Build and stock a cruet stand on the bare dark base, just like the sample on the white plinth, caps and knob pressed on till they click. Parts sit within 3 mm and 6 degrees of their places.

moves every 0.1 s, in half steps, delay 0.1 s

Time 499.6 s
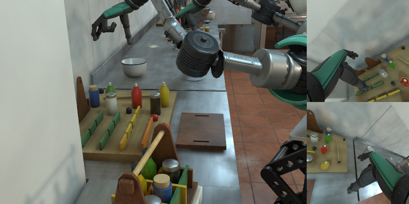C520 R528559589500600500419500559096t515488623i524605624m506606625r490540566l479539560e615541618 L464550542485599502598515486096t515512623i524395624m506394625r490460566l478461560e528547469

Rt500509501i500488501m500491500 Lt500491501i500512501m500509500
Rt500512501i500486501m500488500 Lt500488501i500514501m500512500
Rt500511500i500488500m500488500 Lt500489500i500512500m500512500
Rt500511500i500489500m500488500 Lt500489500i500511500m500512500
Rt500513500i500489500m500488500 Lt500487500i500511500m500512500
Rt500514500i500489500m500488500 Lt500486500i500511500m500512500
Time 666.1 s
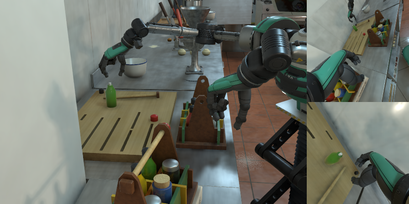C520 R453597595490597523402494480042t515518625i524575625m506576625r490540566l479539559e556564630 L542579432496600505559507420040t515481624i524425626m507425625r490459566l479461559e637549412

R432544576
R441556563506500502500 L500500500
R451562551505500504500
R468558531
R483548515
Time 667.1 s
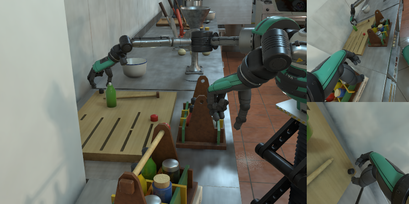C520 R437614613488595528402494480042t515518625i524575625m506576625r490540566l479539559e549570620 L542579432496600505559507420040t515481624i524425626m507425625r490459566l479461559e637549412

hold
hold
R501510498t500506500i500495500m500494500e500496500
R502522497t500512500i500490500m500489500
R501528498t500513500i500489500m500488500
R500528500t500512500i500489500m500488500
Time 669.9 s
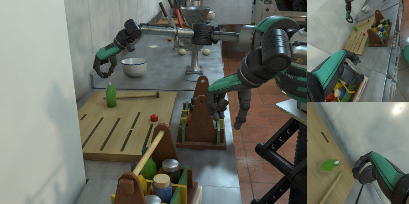C520 R448594587488595528402493480012t515534623i523562625m505561625r490543556l478542550e550562622 L542579433496600505559507420040t515481624i524425626m507425625r490459566l479461559e637549412

R524492445t503529487m500485493
R516514467t502526489i498486495m500486494
R507518488t501519493i499490497m500490496
hold
R500500500t501518493
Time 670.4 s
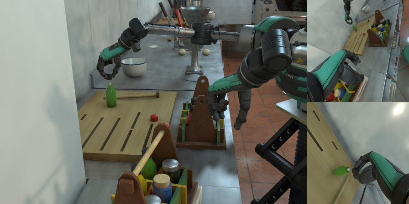C520 R454593575488595528402494480013t515534624i524562625m506562625r490543556l478542550e549562619 L542579432496600505559507420040t515481624i524425626m507425625r490459566l479461559e637549412

hold
hold
hold
Rt502520493m500489495
hold
hold
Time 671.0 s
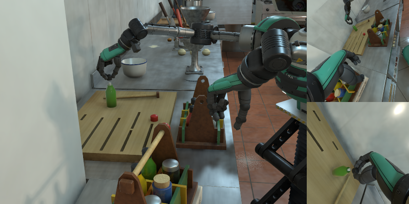C520 R454593575488595528402494480013t514534624i524562625m506562625r490543556l478542550e549562619 L542579432496600505559507420040t515481624i524425626m507425625r490459566l479461559e637549412

R501500498
R502502494497500500500
R503502490
R504502488
R504504488
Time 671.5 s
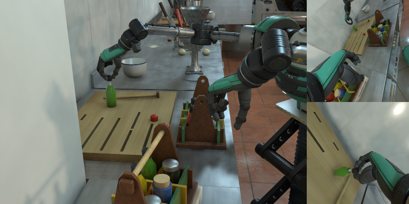C520 R454593574488596527402493480013t514533624i524561625m506562625r490543556l478542550e549562619 L542579432496600505559507420040t515481624i524425626m507425625r490459566l479461559e637549412

R503504490
hold
R501502498
R500504500
R500508500
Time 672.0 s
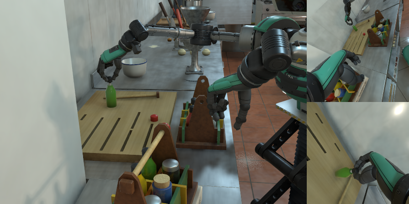C520 R454594572488596527402493480013t514533624i524561625m506562625r490543556l478542550e549562618 L542579432496600505559507420040t515481624i524425626m507425625r490459566l479461559e637549412

R500510500
R502510501
R500510500
R500510500
R500510500
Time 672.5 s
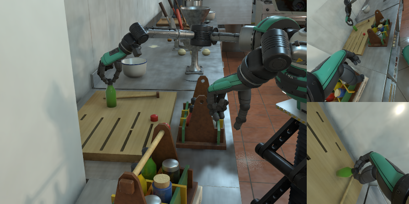C520 R454597572488596527402494480013t514533624i524561625m506562625r490543556l478542550e549563619 L542579432496600505559507420040t515481624i524425626m507425625r490459566l479461559e637549412

R502510501
R502512501
R502516501t503524491i498488496m499487495
R499520502t504527489i497486495m499486494
R499524502t504529488m499485493
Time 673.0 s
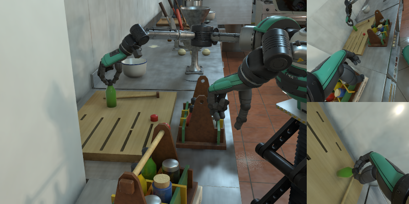C520 R454598572487596526402492480013t514534624i524561625m506562625r490543556l478542550e549564619 L542579432496600505559507420040t515481624i524425626m507425625r490459566l479461559e637549412

R499526502t505528488
R499528502
R498526503
Rt506530486
R498504503500500497500
hold
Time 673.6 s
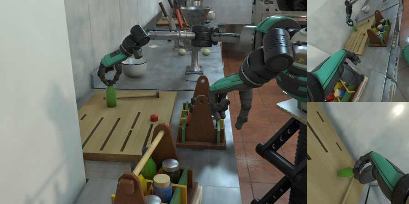C520 R454598572487596526402492480012t513534623i523561625m505562624r490543556l478542550e549565619 L542579432496600505559507420040t515481624i524425626m507425625r490459566l479461559e637549412

Ri498485494
R499506502
hold
hold
R500496503t505529487i498486495
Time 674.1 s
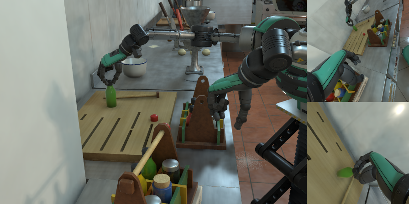C520 R454598572488596526402493480012t514535623i523561625m505562625r490543556l478542550e549564619 L542579432496600505559507420040t515481624i524425626m507425625r490459566l479461559e637549412

R504484501
R525464494t504528488m501486494
R552446482t503524490i498488496m501488495
R580444471t502521492i498490497m501489496
R596452463t503523490i498489496m500488494
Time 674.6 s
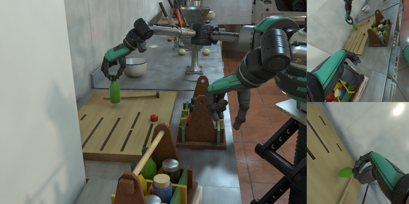C520 R461591570488596526402493480013t514534623i524562625m506562625r490543556l478542550e550563621 L542579432496600505559507420040t515481624i524425626m507425625r490459566l479461559e637549412

R606464460t503525489i498488495m499486493
R607468459t503524490m499486494e513484520
R609472460
R609474460t503526489i497487496m500486494
R610476458
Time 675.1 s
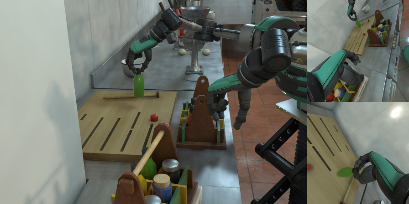C520 R486583560487596526402492480013t514534623i524562625m506562625r490543556l478542550e553560627 L542579432496600506559507420040t515481624i524425626m507425625r490459566l479461559e637549412

R610478458
R610482458
R610484458e491482483
R611490457t503525490i498488496e489468474
R610496458e492454471
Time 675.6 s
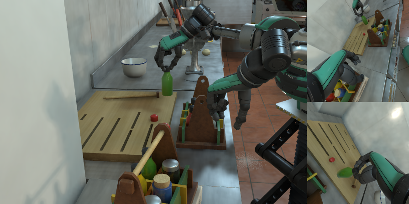C520 R513578550487596526402492480013t514534623i524562625m506562625r490543556l478542550e553557625 L542579432496600505559507420040t515481624i524425626m507425625r490459566l479461559e637549412

R603510461t503524491m499487494e495444471
R590520465e501440473
R564534476e502454481
R535536487t503523491i498489496e503472490
R514526495t502522491m500488494e501492496
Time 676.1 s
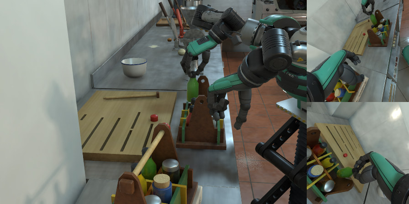C520 R534583542487596526402492480013t514534624i524562625m505562625r490543556l478542550e552545619 L542579432496600505559507420040t515481624i524425626m507425625r490459566l479461559e637548412

Ri498490496e502494501
R500500500
hold
Rt503524490i498489496m500487494
Rt503525489i498488496
